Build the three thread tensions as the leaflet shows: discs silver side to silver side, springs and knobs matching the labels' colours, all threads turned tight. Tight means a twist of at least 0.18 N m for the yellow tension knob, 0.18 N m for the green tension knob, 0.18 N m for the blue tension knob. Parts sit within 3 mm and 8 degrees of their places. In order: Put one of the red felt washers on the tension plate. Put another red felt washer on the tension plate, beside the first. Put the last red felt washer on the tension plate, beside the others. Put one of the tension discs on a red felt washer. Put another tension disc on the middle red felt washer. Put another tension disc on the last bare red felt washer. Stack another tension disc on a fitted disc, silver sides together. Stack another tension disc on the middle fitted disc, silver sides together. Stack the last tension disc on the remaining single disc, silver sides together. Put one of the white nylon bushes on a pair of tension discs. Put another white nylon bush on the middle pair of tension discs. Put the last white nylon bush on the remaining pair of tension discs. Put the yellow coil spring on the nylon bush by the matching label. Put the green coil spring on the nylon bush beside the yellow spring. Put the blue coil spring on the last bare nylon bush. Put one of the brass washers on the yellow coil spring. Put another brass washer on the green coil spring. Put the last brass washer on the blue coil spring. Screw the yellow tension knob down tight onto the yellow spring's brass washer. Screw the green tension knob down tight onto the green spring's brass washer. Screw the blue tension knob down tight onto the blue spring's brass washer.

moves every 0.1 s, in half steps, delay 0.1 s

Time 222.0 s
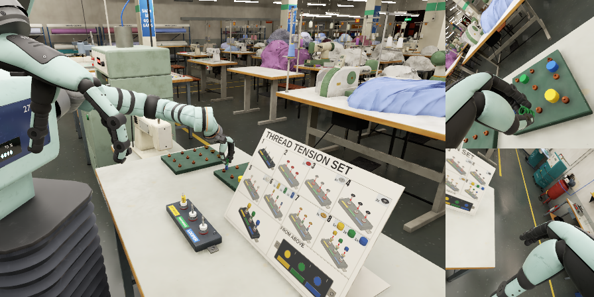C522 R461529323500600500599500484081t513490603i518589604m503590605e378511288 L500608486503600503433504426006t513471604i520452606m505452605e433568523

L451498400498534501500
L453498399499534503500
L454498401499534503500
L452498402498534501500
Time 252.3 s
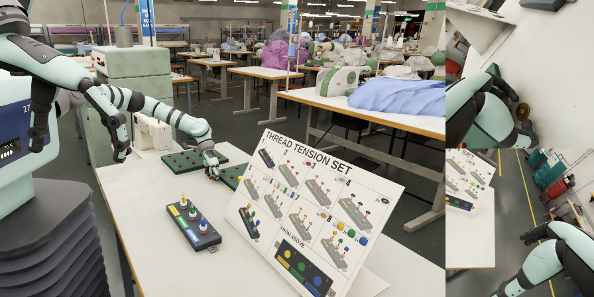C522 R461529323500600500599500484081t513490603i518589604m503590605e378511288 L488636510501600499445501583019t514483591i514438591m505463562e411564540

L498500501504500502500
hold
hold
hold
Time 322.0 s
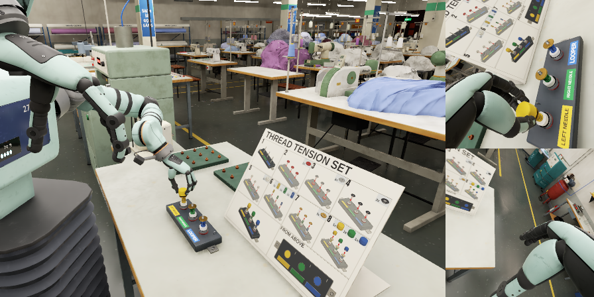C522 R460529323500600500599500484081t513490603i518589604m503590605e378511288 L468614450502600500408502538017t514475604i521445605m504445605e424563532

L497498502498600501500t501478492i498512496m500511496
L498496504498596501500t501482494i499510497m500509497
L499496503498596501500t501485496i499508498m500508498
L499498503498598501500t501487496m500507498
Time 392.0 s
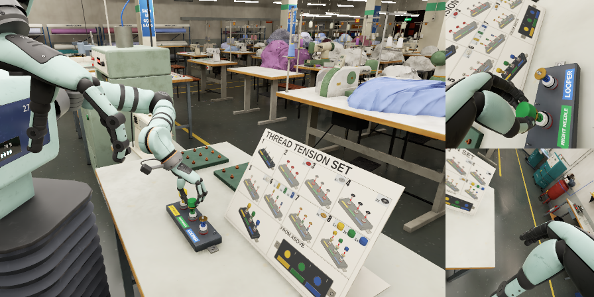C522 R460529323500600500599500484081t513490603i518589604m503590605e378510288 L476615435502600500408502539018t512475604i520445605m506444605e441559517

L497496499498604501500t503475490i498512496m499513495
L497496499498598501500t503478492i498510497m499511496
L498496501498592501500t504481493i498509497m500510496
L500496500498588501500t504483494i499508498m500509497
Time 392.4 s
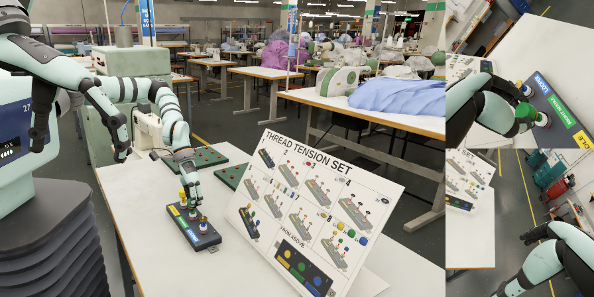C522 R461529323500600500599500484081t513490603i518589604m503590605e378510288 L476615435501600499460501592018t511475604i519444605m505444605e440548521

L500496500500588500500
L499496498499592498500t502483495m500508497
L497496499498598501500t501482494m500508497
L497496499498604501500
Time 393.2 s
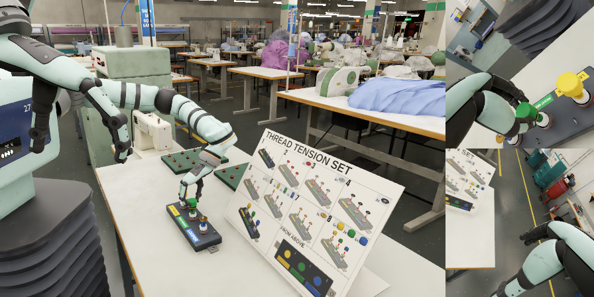C522 R461529323500600500599500484081t513490603i518589604m503590605e378510288 L477615435498600498588503548019t513476604i520445605m505445605e452556497

L494496499503604498500m500508497
L496496501503584498500t502477492m500508497
L496494501503544501500t502476490i498509497m500509496
Li498510497
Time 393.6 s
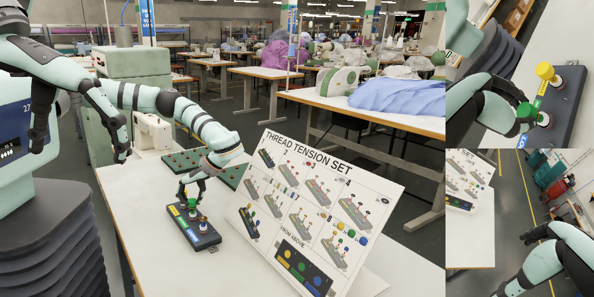C522 R461529322500600500599500484081t513490603i518589604m503590605e378510288 L477615435497600499600503493018t514477604i520445605m506446605e456553484

Lt500476491
Lt500476491
L497496502500500500500m499509496
Lt500475490
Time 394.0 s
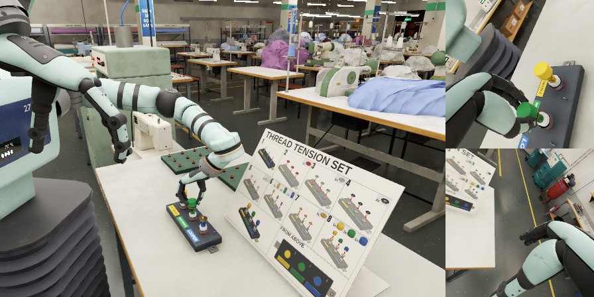C522 R461529323500600500599500484081t513490603i518589604m503590605e378510288 L477615435496600499600504492018t514477604i519445605m506446605e456553483

hold
hold
L496496501502498499500t500484495i499507498m500506498
L496494501502488496500t500496499i500502499m500501499
L494494502502450496500t500501500i500499500m500499500
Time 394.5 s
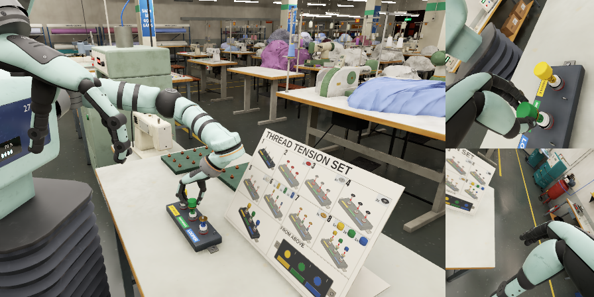C522 R461529323500600500599500484081t513490603i518589604m503590605e378510288 L477615435497600499600503497019t514477604i520445605m505446605e456554484

L495496503502412499500t500501500i500498500m500499500
L498496504500396500500t501500499i500497500m500497500
L499498506500394500500t502500499i500497500m500497500e469502586
L497498507500394500500i500499500
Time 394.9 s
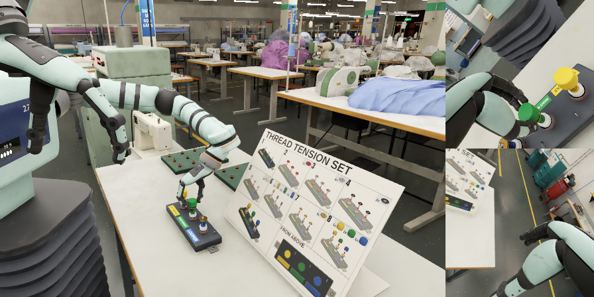C522 R460529323500600500599500484081t513490603i518589604m503590605e378510288 L476614434498600499577502564026t513481604i520442605m505443605e451555501

L496498505500392500500i500501500
L498498504500392500500
L499498503499394498500m500499500
L498498501499402498500t499500501i500499501
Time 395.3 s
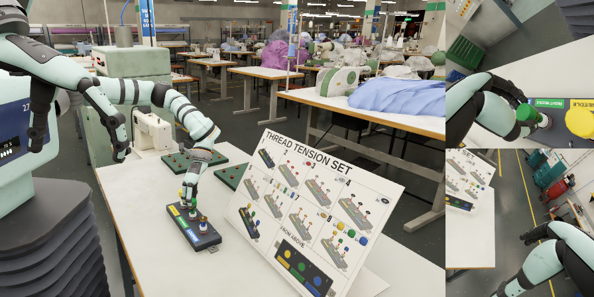C522 R460529323500600500599500484081t513490603i518589604m503590605e378510288 L476615435500600499506501600026t514481603i520443605m505442605e443551517

L497496502499414498500
L494496499499418498500i500499500
L493498497499416498500i500499500m500499501e483544514
L497496499499410498500
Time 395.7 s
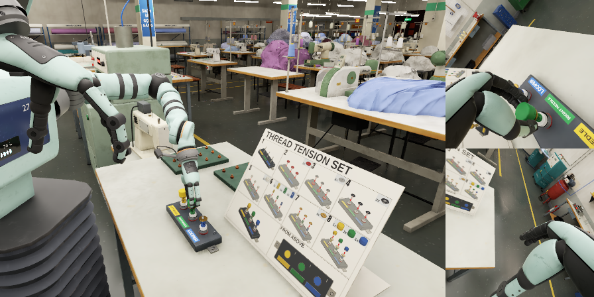C522 R461529323500600500599500484081t513490603i518589604m503590605e378510288 L476615435500600499445501584027t513481604i520441605m505441605e440550522

L501496502499400498500
L501496502501394497500
L500496500502392496500
L500494500502392496500
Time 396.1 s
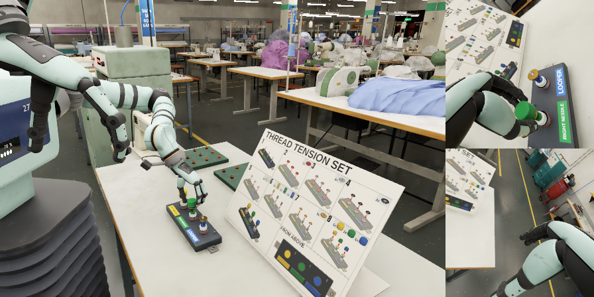C522 R460529323500600500599500484081t513490603i518589604m503590605e378510288 L476615435500600499402501521027t513481604i520441605m505440606e442562514

L500496500502392496500
L499496498502400496500e537512409
L500494500505438497500
L500492500503478498500
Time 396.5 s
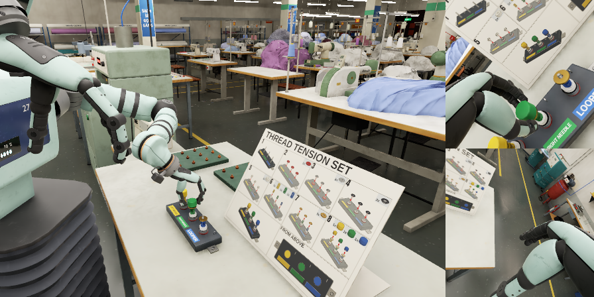C522 R461529322500600500599500484081t513490603i518589604m503590605e378510288 L476614435502600501410502456027t513481604i520441605m505440606e449565499

hold
hold
hold
hold
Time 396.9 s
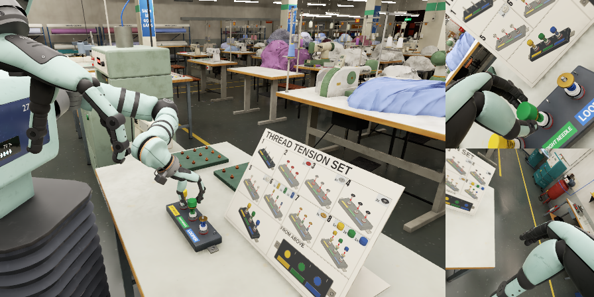C522 R460529323500600500599500484081t513490603i518589604m503590605e378510288 L476614435502600501411502454027t513481604i520441605m505440606e449565498

hold
hold
L499496503
hold
hold
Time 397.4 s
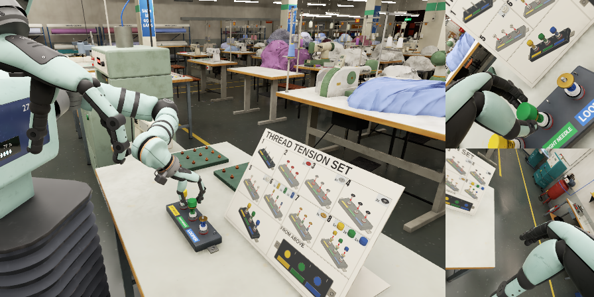C522 R460529323500600500599500484081t513490603i518589604m503590605e378510288 L476614435502600501411503454027t513481604i520441605m505440606e449565498

L498498501
L498498501500502500500t500495500i500505500m500506500
L498498501500506500500
L498498501500514500500t500499500i500501500m500501500
L498496501500526500500t500490498i500503499m500503498
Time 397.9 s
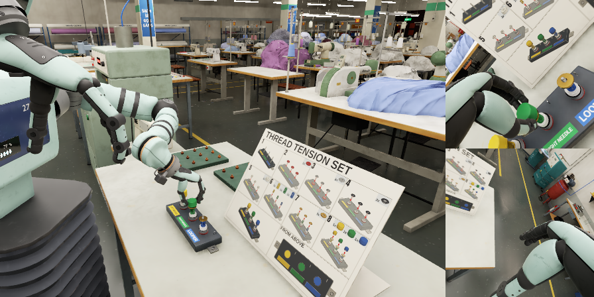C522 R460529323500600500599500484081t513490603i518589604m503590605e378510288 L477614435502600501410502457022t513479605i520444606m505444606e449566499

L497498502500550500500t502478492i499509496m500509495
L497498502500578500500t503470487i498514495m499513493
L499496503499596498500t502473488
L499496503497602499500t502471486i498515495m499515493
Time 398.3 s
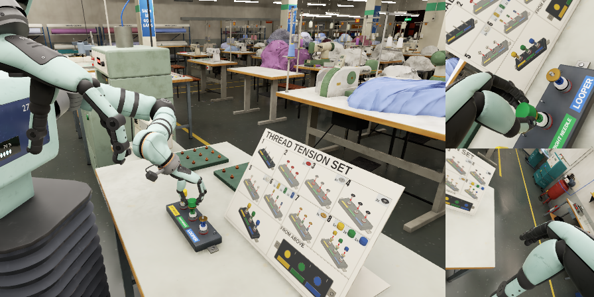C522 R460529323500600500599500484081t513490603i518589604m503590605e378510288 L476615434502600501400502501017t514475604i519445604m505445604e443565511

L499496503497602499500t501470486m500515494e474450564
L499496503498604501500t501471487
L499496503498602501500t500473488i498514495m501514494
L501496502498594501500t500476490i499512496m501513495
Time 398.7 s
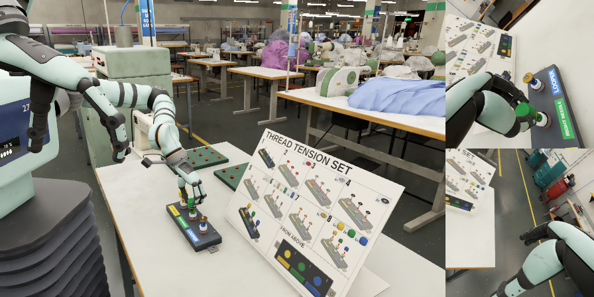C522 R460529323500600500599500484081t513490603i518589604m503590605e378510288 L476615435501600500430501572017t515475604i520445605m504445604e439553522

L501496502498588501500t499479492i499510497m501511496
L501496502499588498500t499481493i499509497m500510496
L502496499497592499500t498483494i499508498m500509497
L502496499498598501500t498484495
